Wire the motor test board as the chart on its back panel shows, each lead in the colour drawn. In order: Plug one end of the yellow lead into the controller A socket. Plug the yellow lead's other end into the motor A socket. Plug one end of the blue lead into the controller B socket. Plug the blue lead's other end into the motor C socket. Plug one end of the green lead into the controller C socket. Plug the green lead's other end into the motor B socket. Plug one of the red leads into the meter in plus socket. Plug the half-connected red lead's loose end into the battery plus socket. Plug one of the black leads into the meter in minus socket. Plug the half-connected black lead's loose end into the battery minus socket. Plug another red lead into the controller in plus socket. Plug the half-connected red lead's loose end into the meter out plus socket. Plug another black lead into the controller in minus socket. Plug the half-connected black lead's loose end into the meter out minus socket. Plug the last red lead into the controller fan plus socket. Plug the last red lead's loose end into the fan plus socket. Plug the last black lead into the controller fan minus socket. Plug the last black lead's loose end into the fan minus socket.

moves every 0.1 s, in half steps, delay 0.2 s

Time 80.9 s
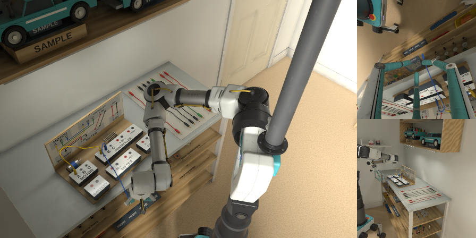C547 R472818428488593535409475534035t500476699i521512699m479512699e493732490

R488618494503534518500e522574461
R490598500501528514500e521560471
R492574500502520512500e517542479
R496542500
R500518498500504504500
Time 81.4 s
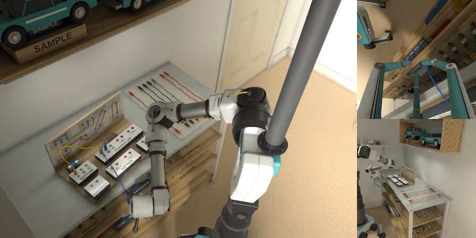C547 R470843427487590541425464555035t500476699i521512699m479512699e496747481

hold
hold
hold
hold
hold
R491494516496502496500t500503499i497498499m503498499
